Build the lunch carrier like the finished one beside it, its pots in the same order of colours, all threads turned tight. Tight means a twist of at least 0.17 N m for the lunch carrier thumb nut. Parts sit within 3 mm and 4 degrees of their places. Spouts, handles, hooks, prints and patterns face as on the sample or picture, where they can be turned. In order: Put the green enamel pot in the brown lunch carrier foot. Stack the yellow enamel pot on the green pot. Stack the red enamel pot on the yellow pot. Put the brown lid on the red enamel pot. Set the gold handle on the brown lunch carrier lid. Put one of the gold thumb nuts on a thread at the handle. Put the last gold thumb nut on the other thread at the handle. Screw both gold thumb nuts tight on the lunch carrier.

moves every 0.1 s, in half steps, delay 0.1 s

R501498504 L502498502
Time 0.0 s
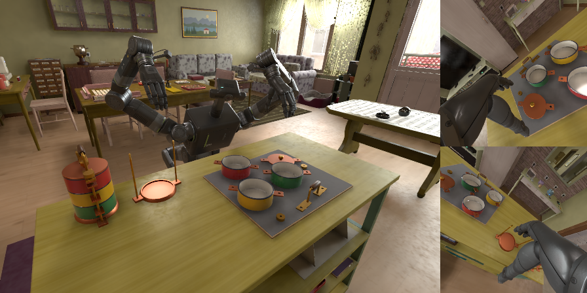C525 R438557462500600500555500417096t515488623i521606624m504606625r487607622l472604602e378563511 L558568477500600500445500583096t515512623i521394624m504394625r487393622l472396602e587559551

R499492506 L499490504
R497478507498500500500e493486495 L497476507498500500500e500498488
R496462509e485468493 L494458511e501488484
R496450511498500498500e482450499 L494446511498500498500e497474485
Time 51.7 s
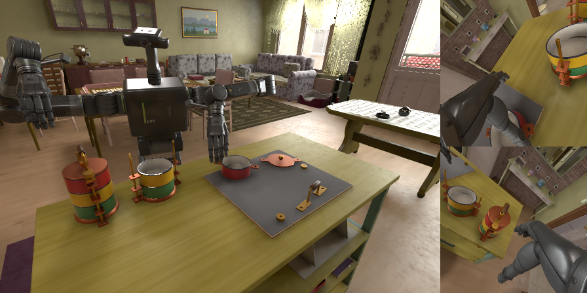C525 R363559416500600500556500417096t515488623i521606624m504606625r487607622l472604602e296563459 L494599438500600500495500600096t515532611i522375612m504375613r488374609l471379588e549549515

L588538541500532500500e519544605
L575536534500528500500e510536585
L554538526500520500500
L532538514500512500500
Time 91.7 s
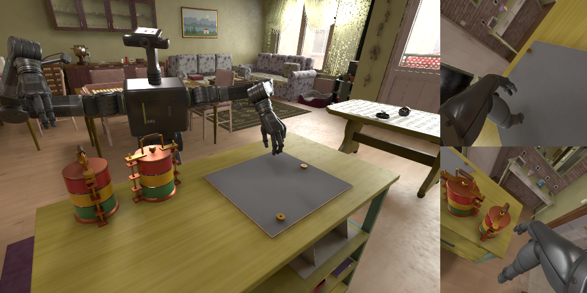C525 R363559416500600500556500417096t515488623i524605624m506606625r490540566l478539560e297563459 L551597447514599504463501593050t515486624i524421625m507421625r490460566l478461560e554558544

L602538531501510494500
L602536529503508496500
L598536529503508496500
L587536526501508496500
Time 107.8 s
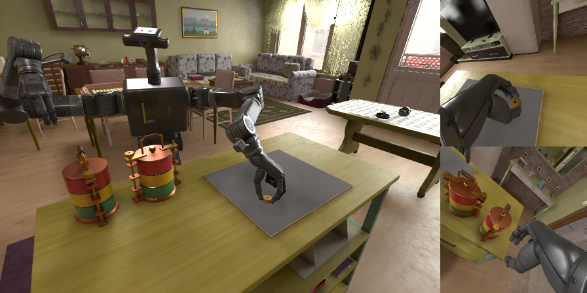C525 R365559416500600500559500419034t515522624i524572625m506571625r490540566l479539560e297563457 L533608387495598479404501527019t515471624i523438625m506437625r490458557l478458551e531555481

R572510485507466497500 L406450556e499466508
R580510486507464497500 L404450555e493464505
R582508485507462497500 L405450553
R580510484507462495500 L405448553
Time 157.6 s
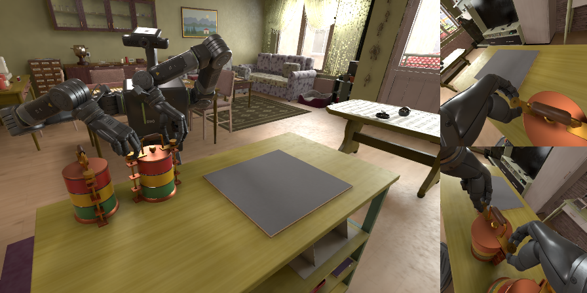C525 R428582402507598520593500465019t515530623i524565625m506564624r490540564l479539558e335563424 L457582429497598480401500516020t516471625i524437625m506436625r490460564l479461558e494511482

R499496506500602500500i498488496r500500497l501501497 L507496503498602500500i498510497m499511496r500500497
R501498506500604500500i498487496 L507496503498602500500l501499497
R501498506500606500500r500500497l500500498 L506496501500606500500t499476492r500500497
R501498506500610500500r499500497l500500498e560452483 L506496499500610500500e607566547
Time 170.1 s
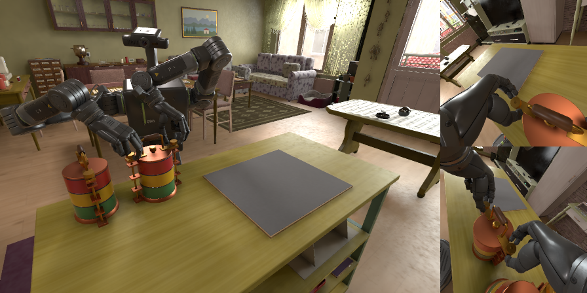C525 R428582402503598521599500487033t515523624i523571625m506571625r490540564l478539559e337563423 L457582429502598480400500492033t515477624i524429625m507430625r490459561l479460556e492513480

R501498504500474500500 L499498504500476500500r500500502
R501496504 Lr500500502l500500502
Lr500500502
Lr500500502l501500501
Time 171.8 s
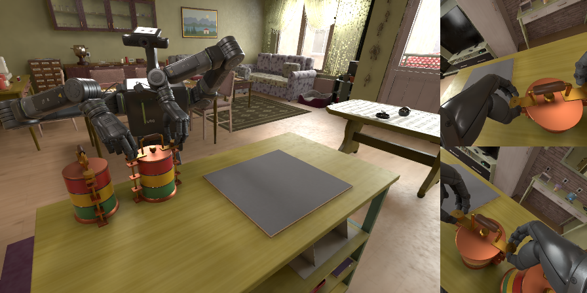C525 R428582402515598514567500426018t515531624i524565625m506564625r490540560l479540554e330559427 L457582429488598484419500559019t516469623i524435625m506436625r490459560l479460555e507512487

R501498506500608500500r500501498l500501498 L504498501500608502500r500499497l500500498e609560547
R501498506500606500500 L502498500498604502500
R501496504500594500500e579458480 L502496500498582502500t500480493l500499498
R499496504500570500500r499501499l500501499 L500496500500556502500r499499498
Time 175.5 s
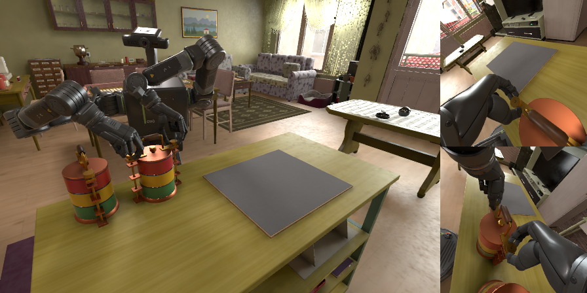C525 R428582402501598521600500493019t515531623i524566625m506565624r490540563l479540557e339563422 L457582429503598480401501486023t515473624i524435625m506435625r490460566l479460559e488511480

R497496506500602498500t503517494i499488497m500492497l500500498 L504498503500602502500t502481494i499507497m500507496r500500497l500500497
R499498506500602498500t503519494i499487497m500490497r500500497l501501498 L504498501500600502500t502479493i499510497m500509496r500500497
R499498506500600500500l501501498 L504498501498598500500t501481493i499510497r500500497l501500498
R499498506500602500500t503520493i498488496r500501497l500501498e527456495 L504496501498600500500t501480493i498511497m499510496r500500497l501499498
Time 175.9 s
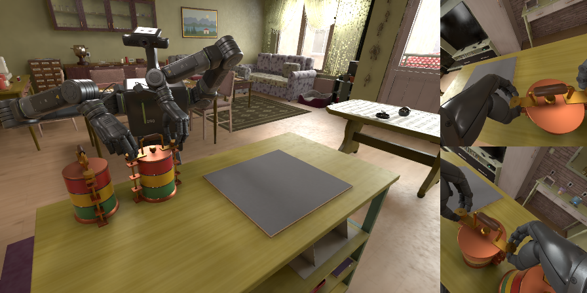C525 R428582402515598515571500430019t514531623i524565625m506564624r490540560l479540555e329558428 L457582429489598483416499554019t516469623i524435625m506436624r490460563l479460557e508513488

R501498506500606500500l500500498 L502496500500606500500r500500497l501499498e604558544
R501498506500606500500 L502498498500606502500m500510497r500500497l500500498
R501496506500592500500m500492497r499501498l500501498 L500498500498594502500i499511497r500500497l500500498
R499496504500568500500 L500496500498570500500e545548519
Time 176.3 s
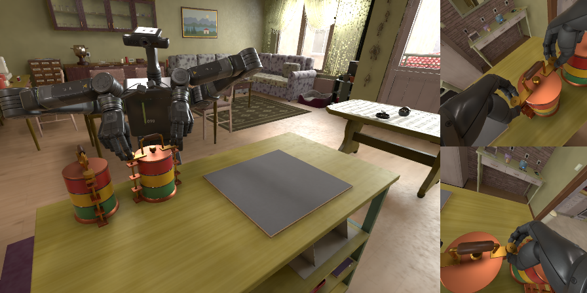C525 R428582402521598501506500400018t514531624i524565625m506563625r490541557l479541552e337549425 L457582429480598495474499596019t515469623i523435625m505436624r490460560l479460554e528524496

R500496502500536500500 L498496500498538500500r500499498l500499498
hold
L498496502500502500500
Rt504516495i498491497m500494497r500502500 Lr499499499l500499499
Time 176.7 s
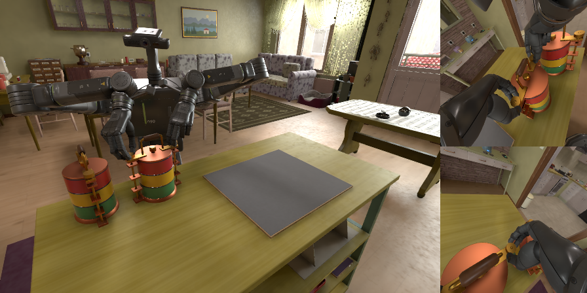C525 R428582403520598494475499403018t514531624i524565625m506564625r490542556l478542551e346546423 L457582429479598501506500600019t515469623i524435625m506436625r490459557l479459552e535531498

Rt504514496i498492498m500495498
Rr500501500
Lr500499499
L497496504
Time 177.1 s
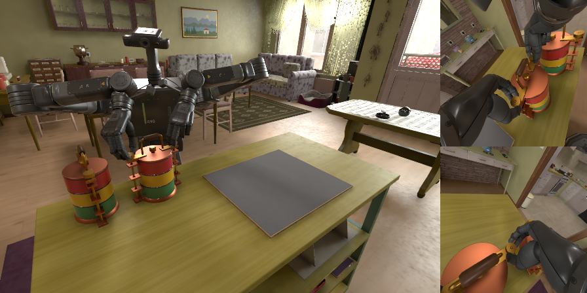C525 R428582403520598494476500403019t515530624i524565625m506564625r490543556l478542551e346546423 L457582429479598501506500600019t515469623i524435625m506436625r490458557l478458551e535531498

R497496504 L495496503
hold
hold
Rt502513496 L497496504t502481494
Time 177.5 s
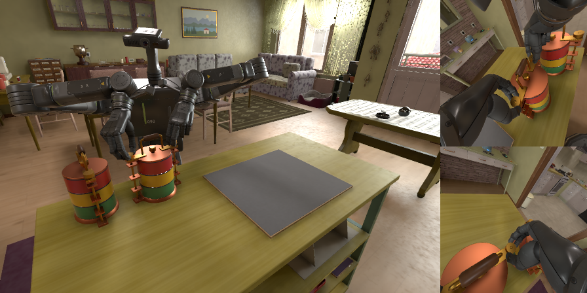C525 R428582403520598495476500403019t515530624i524566625m506564625r490543556l478542551e346546423 L457582429479598501506500600019t515469623i524436625m506436625r490458556l478458551e534531498

R500496502500498500500t501506498i499496499m500498499 L497496504500498500500t501491498i499505499m500505499
R500496500500494500500t500499500i500501500m500501500 L498496502500494500500t500501500i500499500m500500501
R500496500500486500500 L500496502500486500500m500499500
R500496500500476500500t500499500i500502500m500501500 L500496502500476500500t500501500i500498500m500498500
R500498498500448500500t500499500i500502500m500502500 L497498504500446500500t500501500i500498500m500498499e464458487
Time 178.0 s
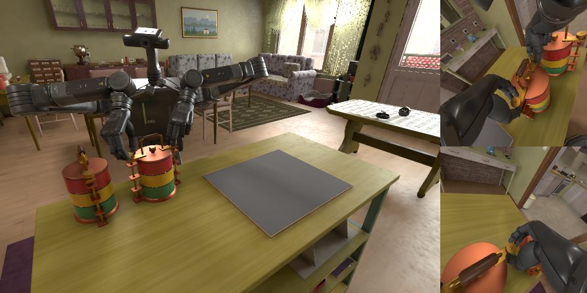C525 R428582402520598496480500402023t515528624i524567626m506565625r490543556l478542551e345546423 L457582429479598500501500600022t515472624i524434625m506435626r490458556l478458551e534530498

R500498498502420500500t500497500i500503500m500503500 L497498506500416500500t501503500i500497500m500497499
R496498497500404500500t500495500i500503500m500505500r500500503l500499501 L495498505500400500500t501505500i500496500m500496500r500502503l500500502e409430465
R496500497500398498500r500500504l501498505 L495500503500396498500i500497500r500502506l501502505
R501500496500396498500r500499504l500499504e463536511 L498498502500394498500r500502506l501503505
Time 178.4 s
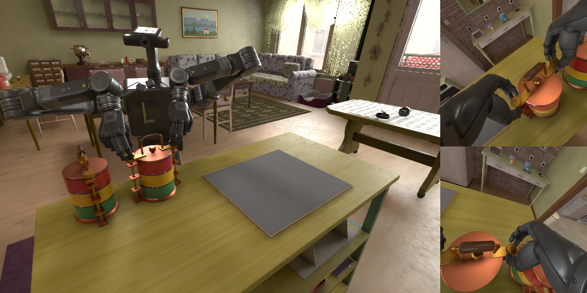C525 R428582402519598506529501404029t515525624i524570626m506569625r490543557l478541551e334552426 L456582429481598490453500588029t515474624i524431625m506431625r490458557l478458551e522519494

R503498496500398498500r500498506l500499503 L500498502500396498500m500499500r500500503l501502505
R504496499500398498500r500497504l501498503 L499498504500398500500r500500502l500500503e394478458
R504498501498398500500r500498503l501498503e541544475 L497500504502398500500r500500502l500500502
R506498501498398500500r500500502 L497498504500400500500r500500502l500500502
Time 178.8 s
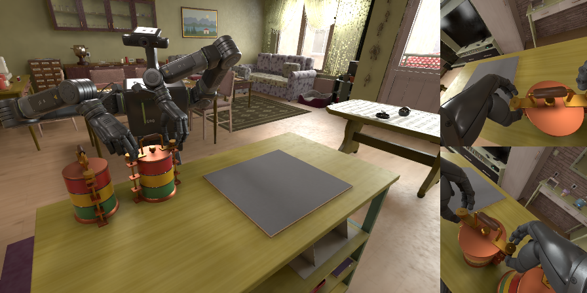C525 R427582402511598518585501447033t515523624i524571626m506571625r490541563l478539556e330559427 L456582429493598480406500534033t515477624i524429625m506429625r490460563l479461558e501511485

R506498501500410500500r500500502 L498498502500412500500r500500502
R506498503500432498500l500501501 L500498502500432500500r500500502e467532461
R503498505498462500500 L501498504500462500500
R501496504498486500500l500501501
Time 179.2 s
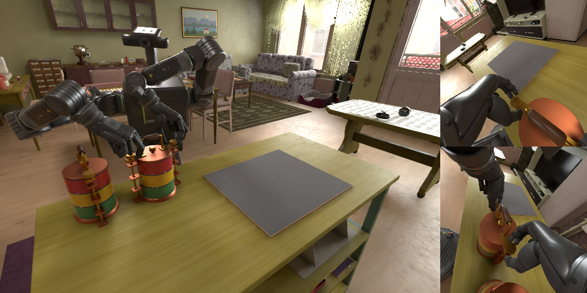C525 R428582401499598521600500507033t515523624i524571626m506571625r490540566l479538558e343565421 L456582429506598480404500472033t515477624i524429625m506429625r490460565l479461559e487514477

hold
hold
hold
hold
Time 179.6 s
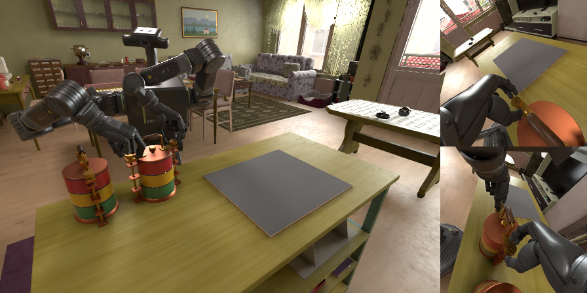C525 R428582402498598521599499513033t515523624i524571626m506571625r490540566l478539559e344565421 L456582429507598480406500467033t515477624i524429625m506429625r490460566l479461560e487515476

R502500500 L502500500
R502500502 L504500501
R502500502
hold
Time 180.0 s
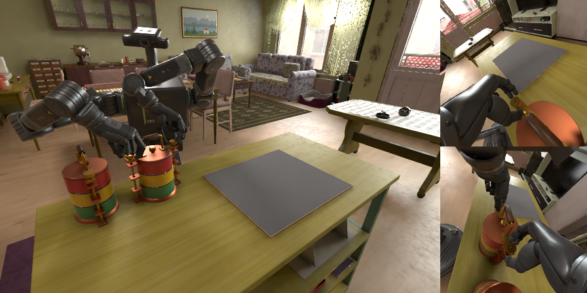C525 R428582401498598521599500513033t515523624i524571626m506571625r490540566l478539559e344565421 L456582429507598480406500467033t515477624i524429625m506429625r490460566l479461560e487515476

hold
Ri500499500 L502498502t500501500
R502498502500504500500t500505500i500495500m500495500 L502498502500504500500t500495500i500506500m500506500
R501496504500506500500t500510500i500494500m500490500 L501498504500506500500t500490500i500510500m500510500e497492506
R501496504500512502500i500494500m500493501 L501498504500512500500t500495499i500502499m500502499e493484513
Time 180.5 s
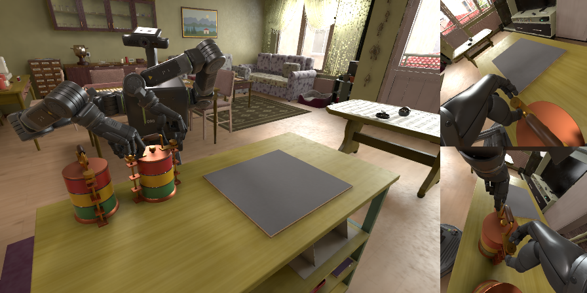C525 R428582401498598521599499511028t515526624i524568626m506569625r490540566l478539559e344565421 L456582429507598480405500469028t515475624i524432625m506432625r490460566l479461560e487515476

R499496504500522502500t500503500i500494500m500495500 L501498504500522500500t501488497i499504499m500505498r500500497l500500498
R499498504500552500500t501503499i499497499m500498499 L503498505500552500500t502480493i498508497m500509496
R497498504500580500500t502512496i499493497m500493496r500500498l501500498 L506496503500578500500t501483495i499508498m500508497r500500497l501500497e557488531
R497498506498596500500t503521493i498490496m500490495r500500497e438476529 L507496505500594500500t500486496i499506498r500500497e584500532
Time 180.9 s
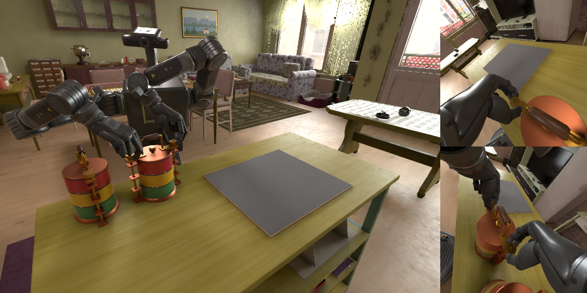C525 R428582401503598521599500485021t514529624i524565626m506564626r490540566l478539559e339564422 L456582429501598480400500495020t516470623i523436625m506435624r490460563l478461558e490512479

R497498507498600500500t503522492i498488496m500490495r500500497l501500497 L507496503500600500500t500484495i499507498l501499498e598514533
R499496508500602500500i498487496m499489495r500500497 L507496503500602502500t500481494i499508498m500508497r500500497l501500498e607524538
R499496508500596498500r500500497l501500498 L506496503498600502500t500480493l500500498e604534542
R499496506500570498500t503521493r500500497l500500498 L506496501498588500500t500479493i499511497m499511496r500499497l500500498
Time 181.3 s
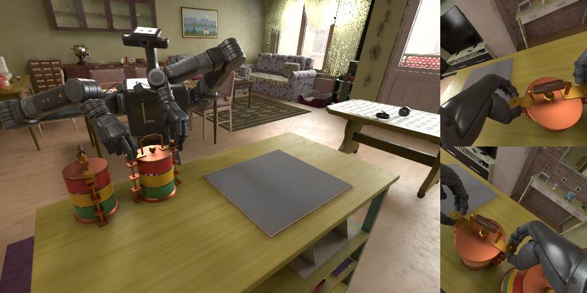C525 R428582402515598514566500425018t515531624i524564625m506564625r490540562l479539556e330559427 L457582429487598484420499560020t517470624i524436625m506435624r490460560l479460555e508514486

R499496504500538500500m500489496r500500497l500500498 L504496501498568500500l500500498
R500496502500516500500t503518494i498490497m500490496l500500498 L502496500500540500500
Rt504521493i498489497m500489496r500501497l500501498 Lr500499498l500499498
Rt504522492 L502496502
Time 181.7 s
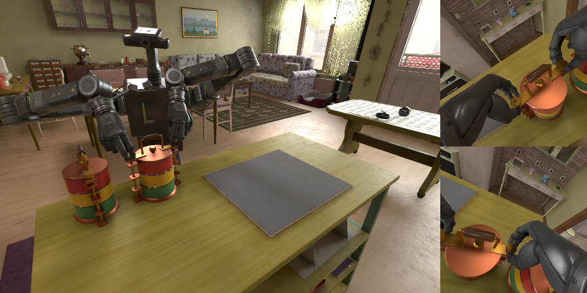C525 R428582402519598509544500410019t514530624i524564625m506564625r490540559l479539553e331556427 L457582429482598490451500587019t516469624i524436625m505436624r490459558l479460553e522521492

Rl500501499
Rm499488495r500501499l500501499 Lt500479493r499499499l500499499
R500498502500512500500t505532486i497483494m499483492 L502498502500512500500t501469487i497516495m500515494
R499500504500532500500t506536483i497481493m499481491r499501499l500501499 L502500502500534500500t502465483i497518493m500517492e534520516
R501500504500546502500t507538482i497480492m499480490r499501499 L504500503500552502500t503464483i497520493m500519492r500499500
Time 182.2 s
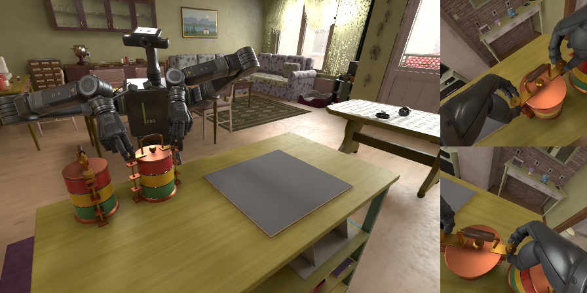C525 R428582402520598508542499409018t514530624i524564625m506564625r490541557l478541552e331556427 L457582429482598491453500589018t516469624i524436625m505436625r490458556l478458551e524522493

R501502504502552502500m498479490r500502499 L504500503500560502500
R501502504502542500500i496482493 L504500503500550500500i496520492m499520491
R500500502502524500500t510536483i496483493m498481491 L502502502500528500500e517516509
R498500502t509535484i496483494m500483492
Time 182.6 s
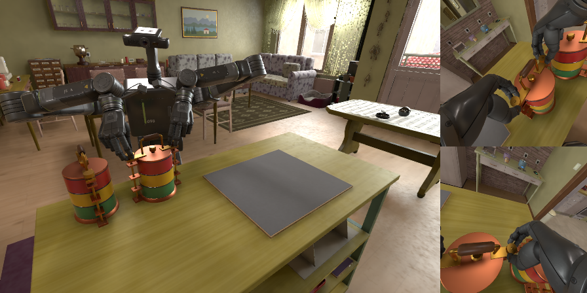C525 R428582403521598502511500401017t513531624i525562625m505563625r490543556l478542551e337552425 L457582429480598498488500599017t515468623i526437625m506435625r490457556l478458551e532529496

R498500502500502500500t507534485i497483494m500485493 L499500504
R500500502t505531487i497485494m500486494
Ri497484494m500487494
hold
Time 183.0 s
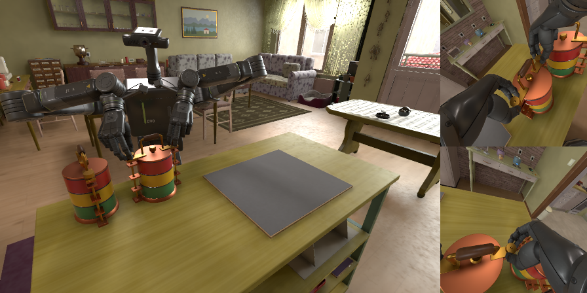C525 R427582403521598501507500400017t516530624i524563625m506562625r490543556l478542551e338552425 L457582429479598498492500600017t514468623i525437625m505435625r490457556l478458551e533529497

Rt503524491i498488496m499490496 Lt503472489i496515495m500515494
R502500502500496500500t501508498i499496499m500496499 L502500502500498500500t501490497i499505498m500505498
R502498502500494500500t500499500i500501500m500501500 L504500503500494500500t500501500i501500500m500499500
R504498503500492500500t500499500i500501500m500501500 L504498501500492500500t500501500i501499500
R504496503500490500500t500499500i500502500m500502500 L504496501500490500500t500501500i500499500m500498500
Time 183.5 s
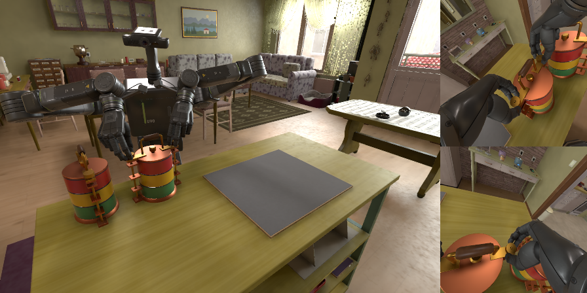C525 R427582403521598502510500400021t516528624i524565626m506563625r490543556l478542551e337552425 L457582429480598498490500599021t515470624i526435625m505434625r490457556l478458551e532529497

R504496503500482500500t500499500i500502500m500502500 L504496501500484500500t500501500i499498500m500498500
R502496502500476500500t500495500i500505500m500506500r500499501l500499501 L502498502500472500500t500505500i499494500m500494500r500501501l500501501
R500498502500468500500t500494500i500505500m500508500r500499502 L499498504500446500500t500507500m501496500r500501502
R500498500500460500500t499496500r500498506l501498505 L497498506500420500500i499496500r500502506l501502505e429446468
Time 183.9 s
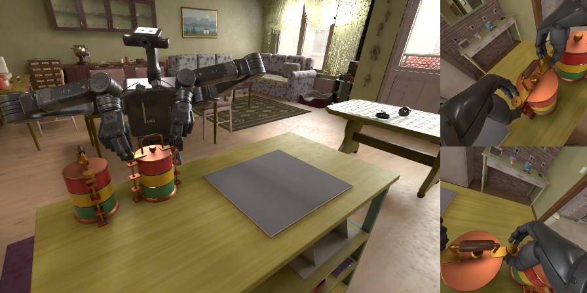C525 R428582403520598505523500403028t516525624i524568626m506568625r490543556l478541551e335553425 L458582429480598495474500597029t515474624i525431625m505430625r490458556l478459551e530527496

R500498500500436500500m500502500r500499504l501499504e472518511 L495498505500404500500t500502500i499499500r500501504l501501504
R498498498500414500500r500499507l501498504 L493498503500398500500r500503504l501502504
R500498498500402500500l500500504 L495498503500396500500r500502503l501501503e391462451
R502498498500398498500t500501500m500499500r500499503 L495498503500398500500r500501503
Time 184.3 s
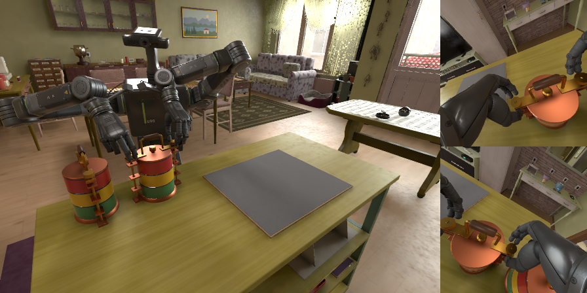C525 R427582403515598514566501425034t515522624i524571626m506572625r491541563l479539556e330557427 L457582429487598483419500559034t515478624i524429625m506429625r490461562l479461556e514516489

R506496499498396498500r500500502l500500502 L498498502500398500500l500500502
R506498499498400500500 L498498502502400500500r500499501e412502459
R506498501498412500500 L500498502502414500500r500499501l500500501e422498473
R504498503500432500500 L498498502500434500500r500499501
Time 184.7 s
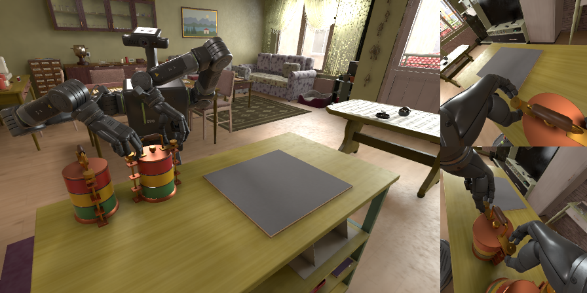C525 R428582402503598521599500486033t515523624i524571626m506571625r491540566l479539559e336563424 L457582429501598480400500492034t515478624i524429625m506429625r490460564l479461559e494513480

R501496504498460500500 L499496504500462500500r500500501l500500501e475512481
L499498504500486500500r500500501
R501498504500498500500
hold
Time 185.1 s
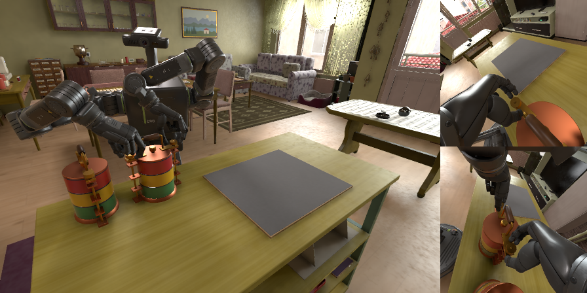C525 R428582402498598520599500511033t515523624i524571626m506571625r491541566l479539559e343564421 L457582429506598480405500469034t515478624i524429625m506429625r490460566l478461560e487514477

R502498502 L502500502500500500500
R502498500500502500500t500505500i499493500m500495500 L502500502500502500500t500495500i500506500m500505500
R502496502500506500500t500511500i499489500m500489500 L502498502500506500500t500490500i500511500m500511500e497494506
R501496504498508500500t500505499i499497499m500498499r499500499 L501496504500508500500t500497500i500503500m500502500e494488511
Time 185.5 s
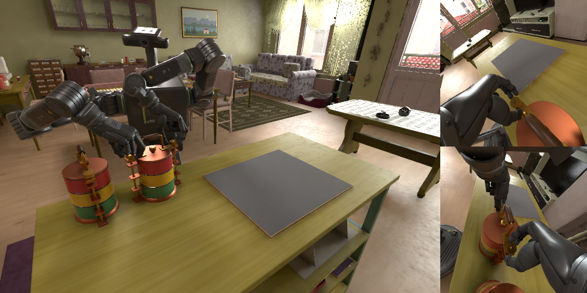C525 R428582402498598521600500510027t515525624i524567626m506568625r491541566l479539559e343564421 L457582429506598480405500470028t515475624i524432626m506432625r490460566l478461560e487514477

R499496504498510500500t501517495i499492497m500494497r499500498l500501498 L501496504500510500500t501490497i499505498m500505498r500500499l501499499e492486513
R499498504500510500500t504530488i498486494m500488494r500500497l501500497 L501498504500510500500t503476492i498510496m500510495r500500497l501499498e496490509
R502500502500508500500t505536483i498481493m499483493r500500497l501501497 L501500504498508500500t503473490i498513495m500513494l501500497
R502500502500524500500r500500497l501501498 L503500505500524500500t502475491i498513496m500511495r500500497l501500497
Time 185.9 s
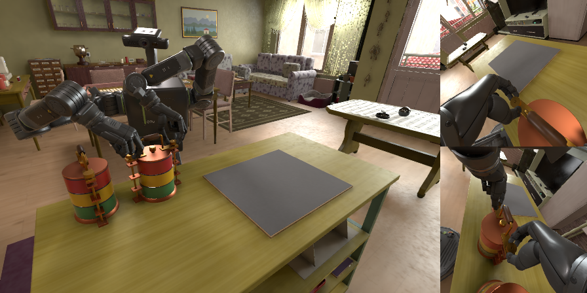C525 R428582402500598521600500503018t515531623i524564625m506564624r490540564l479539557e341564422 L457582429505598480403500476019t515470623i524436625m506436624r490460564l479461558e486512479

R500500502500554502500t505535483i497480493m499483493r500500497l501501498 L504502503500552500500t502475491i498514496m499512496r500500497
R499500504500576502500t505531486i496482494m500485494r500500497l500500498e449482523 L504502503500576502500r500500497l500500498
R499500504500582500500t504524491i497486496m500488496l500500498 L503500505500582502500t502473489m499512495r500500497l500500498e577506523
R499502504500584500500t505526490i497485495m500488495r500501497l500500498 L504502503500584500500t502469487i497516494m500514494l500500498
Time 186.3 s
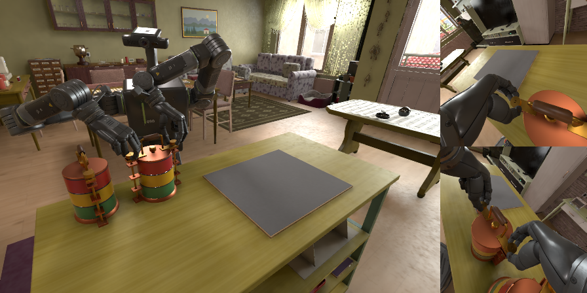C525 R428582402507598519594500465017t514532623i524564625m505564624r490540560l479540554e334563424 L457582429497598479401500515018t516469624i524436625m505437624r490460561l479461555e493511482

R499502504500584500500l500501498 L504502501500584500500t502466484i497518493m500515493r500499497l500499498
R499500504500570500500t506530487i497483494m500485494r500501497l500501498 L504500503500570500500t501465483i497519492m500516493l500499498
R500500502500544500500t507534484i496481493m500484493 L502502502500544500500
R500500500500520500500t507536483i496481492m500483492r500501498l500501499 L500500502500520500500r499499499l500499499
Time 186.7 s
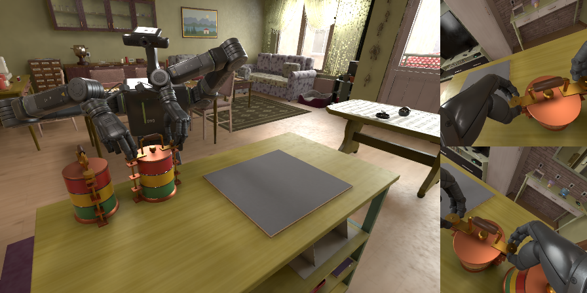C525 R428582403516598513564499423017t514531624i525563625m506564624r490541557l478541552e329558427 L457583429487598484422500562017t517469623i525437625m506437624r490459558l479460552e510514488

hold
Rr499502499
Lr500499499l500499499
hold
R500500502502506500500 L500502502500506502500e505498507
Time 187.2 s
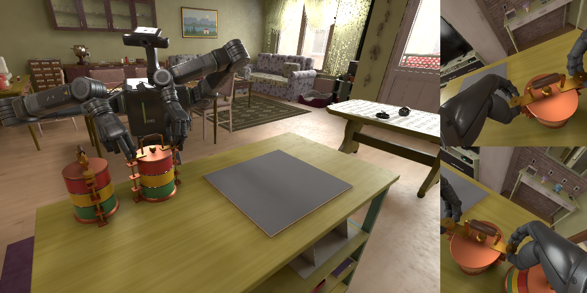C525 R428582402517598512560499420017t514531624i524563625m506563624r490543556l478542551e329557427 L457582429487598484425500566017t516469623i525437625m506437624r490459557l478459552e512515489

R500500502502530500500 L502502502500538502500
R499500504500558502500e520474493 L502500500500574500500
R501500506500574502500 L504502501500596500500
R501500506500574502500 L504502501500594502500
